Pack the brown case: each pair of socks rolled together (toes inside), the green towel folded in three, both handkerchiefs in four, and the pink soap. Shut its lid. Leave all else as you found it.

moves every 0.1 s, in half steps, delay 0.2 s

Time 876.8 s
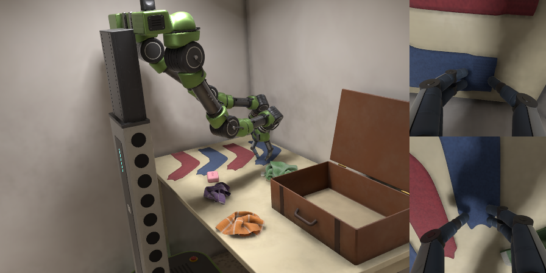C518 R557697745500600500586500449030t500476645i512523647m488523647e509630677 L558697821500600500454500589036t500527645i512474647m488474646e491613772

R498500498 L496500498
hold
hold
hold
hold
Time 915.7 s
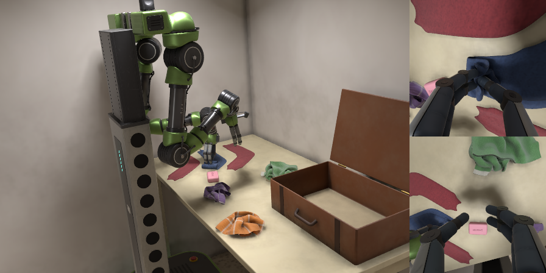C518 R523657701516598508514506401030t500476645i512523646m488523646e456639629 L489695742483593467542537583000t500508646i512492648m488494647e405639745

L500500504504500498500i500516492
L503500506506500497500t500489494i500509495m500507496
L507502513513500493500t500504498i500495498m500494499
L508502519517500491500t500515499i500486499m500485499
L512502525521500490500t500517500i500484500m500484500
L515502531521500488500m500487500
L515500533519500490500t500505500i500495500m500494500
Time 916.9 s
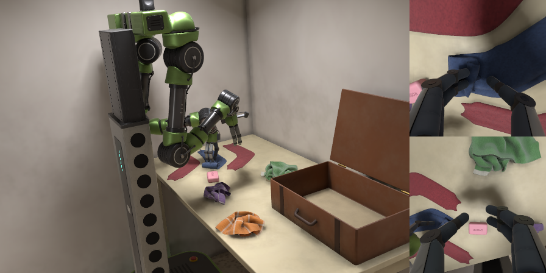C518 R523657701516598508514506401030t500476645i512523646m488523646e456639629 L493694750493599486544516588030t500525645i512477647m488477647e403639746

L477472458510500495500
L476474452508500495500
L474476450508500497500
L474476450508500497500
L474478450506500497500
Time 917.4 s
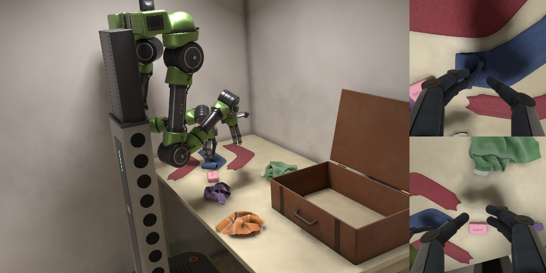C518 R522657701516598508514506401030t500476645i512523646m488523646e456639629 L490687745498600495545506589030t500525645i512477647m488477647e400638753

L474478452506500497500
L481484466
hold
hold
L498498496500500500500
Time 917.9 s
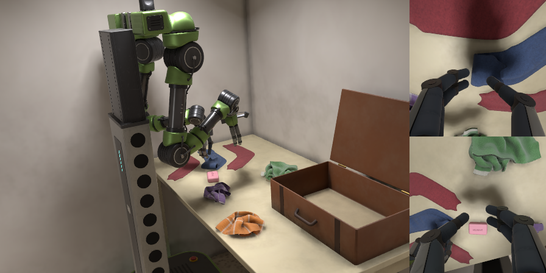C518 R523657701516598508514506401030t500476645i512523646m488523646e456639629 L486683736500600500545500589030t500525645i512477647m488477647e401637759

hold
hold
L500500500
L504510498504500498500t500498500i500501500m500501500
L510530495508502495500t500494499i500504499m500504499
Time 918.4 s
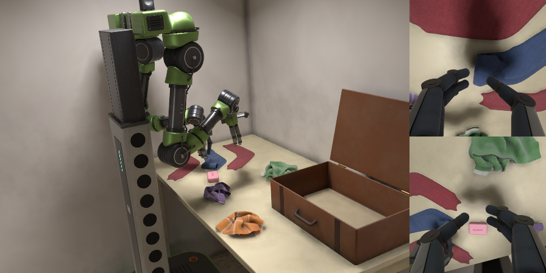C518 R523657701516598508514506401030t500476645i512523646m488523646e456639629 L485682735500600500545500589030t500525645i512477647m488477647e402637759

L515550489515504493500t500498500i500502500m500502500
L519560488517506491500t500501500i500500501m500500501
L515560489515506491500i500499501m500499501
L511552493i500499500m500499500
L502544496504502496500
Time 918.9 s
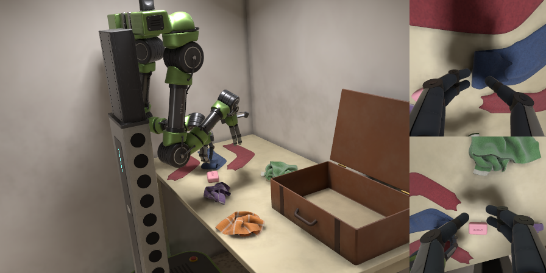C518 R523657701516598508514506401030t500476645i512523646m488523646e456639629 L488690734504600508546492588027t500522645i512478647m488479647e404638760

L500540498
L498532500
hold
hold
hold
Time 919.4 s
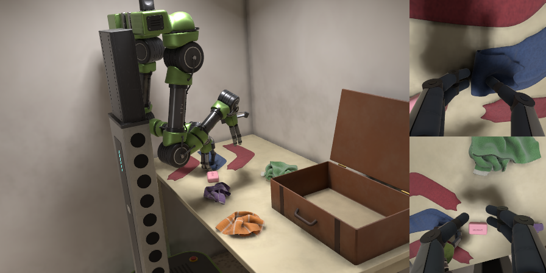C518 R523657701516598508514506401030t500476645i512523646m488523646e456639629 L489699733506599511547488587028t500523645i512478647m488478647e406638760

Lt500500501
hold
Lt500497501i500504500m500504500
L500502502t500495500i500505500m500505500
L502502504498500502500t500494500i500505500m500505500
Lt500494500i500505500m500505500
L502502504496500502500t500494500i500505500m500505500
L502504504496500502500t500499500i500505500m500505500
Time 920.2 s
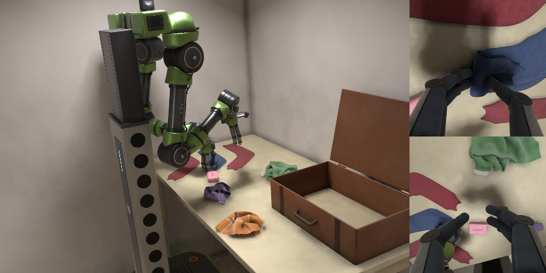C518 R523657701516598508514506401030t500476645i512523646m488523646e456639629 L489699734506599510548488587020t500520646i512483647m488483647e406638760

L501504506496500504500i500505500m500506500
L501504506i500506500m500506500
L503504506496500502500t500501500i500506500m500506500
L503506506496500502500i500506499m500507499
L503506506i500507499m500507499
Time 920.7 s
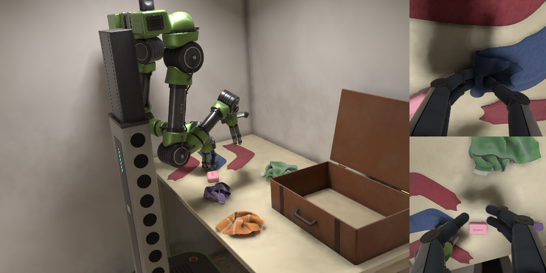C518 R522657701516598508514506401030t500476645i512523646m488523646e456639629 L490699735504600508548491587011t500517645i512489647m488489647e405638759

L501506506496500502500i500507499m500507499
L501506506m500507499
L501506506498500502500i500507499m500507499
Lt500495499i500505498m500505498
Lt500490497i500508496m500508496
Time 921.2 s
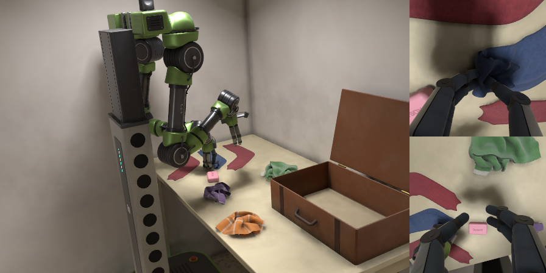C518 R522656701516598508514506401030t500476645i512523646m488523646e456639629 L490699736504600506548493588006t500518645i512495647m488495648e404638758

Lt500486495i500511494m500511494
hold
Li500510495
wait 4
L500498504494500503500
L501490508489500507500
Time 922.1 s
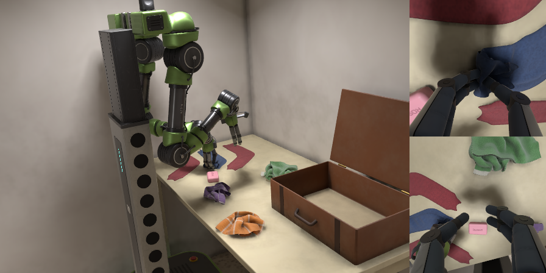C518 R522657701516598508514506401030t500476645i512523646m488523646e456639629 L491699736504600506548493588003t500516645i512496647m488496647e404638758

L503482510485500509500
L505478510485500509500
L507478513483500509500
L509478517481500510500
L512478521479500512500
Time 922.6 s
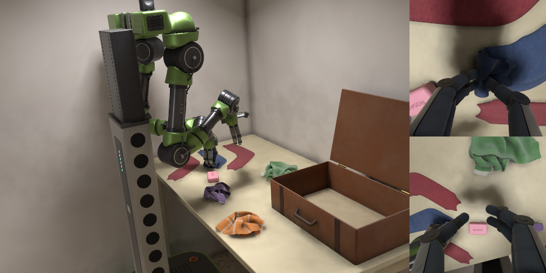C518 R523657701516598508514506401030t500476645i512523646m488523646e456639629 L491696737499600498548502588002t500516645i512496647m488496647e403638755

L512478523479500512500
L509484517
hold
hold
hold
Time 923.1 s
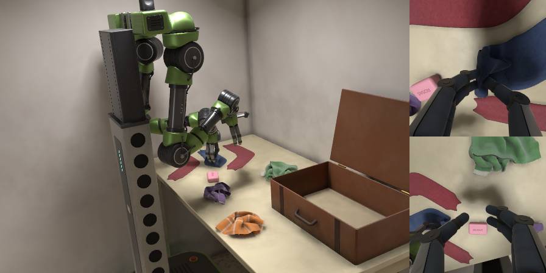C518 R523657701516598508514506401030t500476645i512523646m488523646e456639629 L493692741492599485547517586002t500516644i512496647m488496647e405639749

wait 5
L503500508492500503500
L509502517483500509500
L512502523479500512500
L514504525477500512500
L512506523479500512500
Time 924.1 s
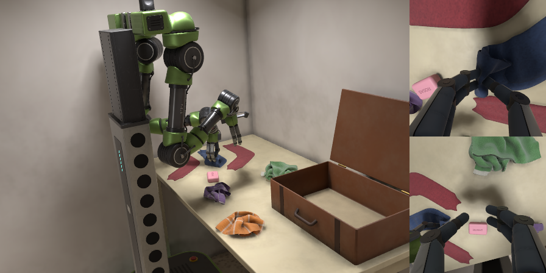C518 R522657701516598508514506401030t500476645i512523646m488523646e456639629 L494692742490598482547521586002t500516644i512496647m488496647e406640748

L510512521479500510500
L510514519481500510500
L508514519483500511500
L507510513487500507500
hold
